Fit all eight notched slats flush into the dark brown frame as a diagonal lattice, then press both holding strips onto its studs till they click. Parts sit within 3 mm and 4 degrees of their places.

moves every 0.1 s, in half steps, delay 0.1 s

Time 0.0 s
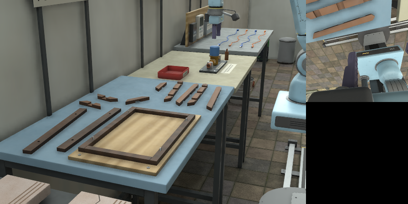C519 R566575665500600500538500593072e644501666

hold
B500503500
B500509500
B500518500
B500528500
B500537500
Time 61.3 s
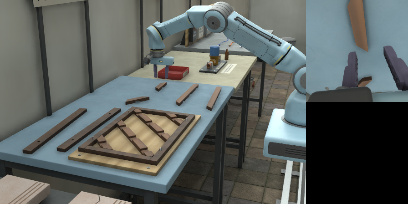C519 R504623685499600499594501467040e563551634

R502514522500504500500
hold
hold
hold
R500500500
hold
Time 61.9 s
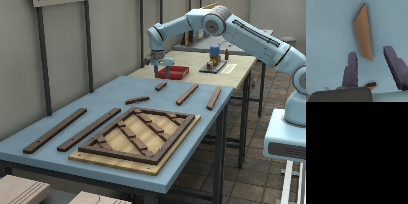C519 R504624688499600499594501465040e563553636

R500514500
R500534500
R500540500
R501534502
R500522500
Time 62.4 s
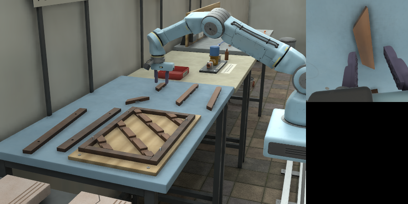C519 R504632688499600499594500465040e562556636

R498514501
R499506498
hold
R500500500
R500500500501500502460
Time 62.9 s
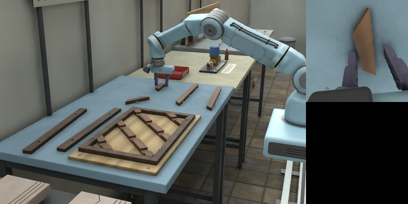C519 R504634688499600499594501465040e561557637

hold
R500500500
hold
hold
hold
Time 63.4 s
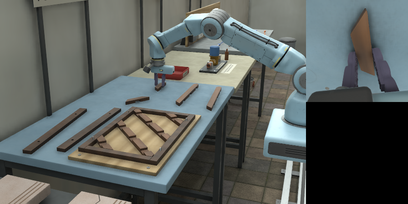C519 R504634688498600500594501465023e561556636

hold
hold
R500472500
R500444496500498500500
R499432479500492500500
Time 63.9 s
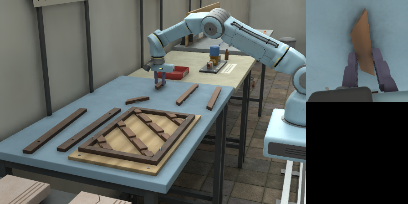C519 R504627688498600500594501466023e563553636

R496440457499484498500
R495454422499472498500
R494474394502462499500
R492490379502456499500
R494498376500456500500
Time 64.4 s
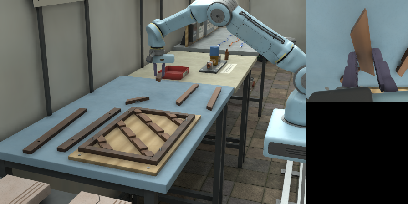C519 R503617665499600500600501494023e566539621

R494500376500454500500
R492500372499454498500
R493502374499454498500
R493502374500454500500
R493500374500454500500
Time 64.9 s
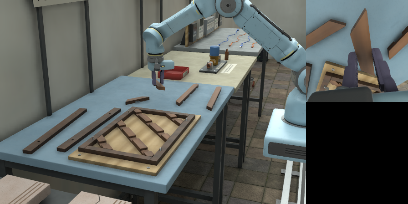C519 R501618630499600500593501538023e570531605

R492502377500456500500
R493502374499454498500
R493500371500454500500
R493500374500454500500
R492500377500454500500
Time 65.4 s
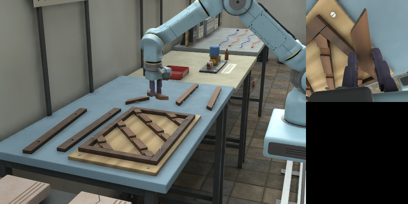C519 R499618595500600500568500574023e571529591

R492502377497456499500
R493502374497456499500
R492502377500454500500
R494502376500454500500
R495502373498454501500
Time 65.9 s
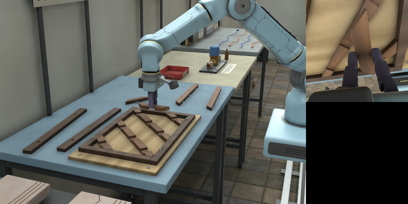C519 R497618560501600499530501596023e569534578

R494502376498456501500
R492502377500456500500
R493502374500454500500
R492502377498454501500
R493504386498458501500
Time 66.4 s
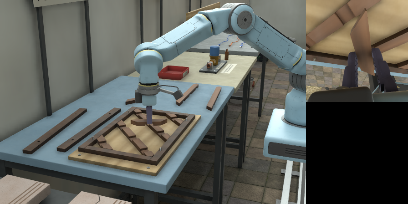C519 R495619526501600499486501599023e565546562

R496506401500464500500
R497510417500470500500
R496516438498478501500
R496524457498486501500
R498524478500492500500
